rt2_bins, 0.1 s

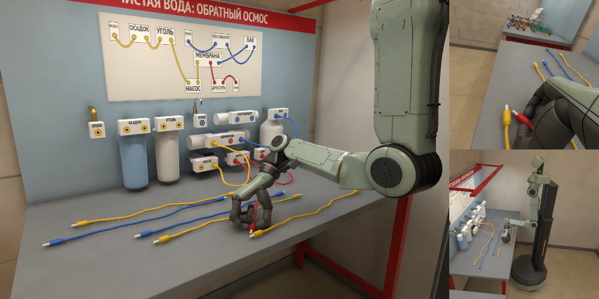R 339 57 -2, -29 24 -92, 66 75 -1, 5, tips 23 39 129, 24 73 131, 8 53 89, -13 48 80. Base. Camera -41 609 396, 64 -73 -24, -76 -65 -1

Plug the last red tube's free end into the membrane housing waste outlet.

0 128 128 128 128 128 128 255 129 132 126 129 125 126 128 128 126 128 128 126 128 128 128
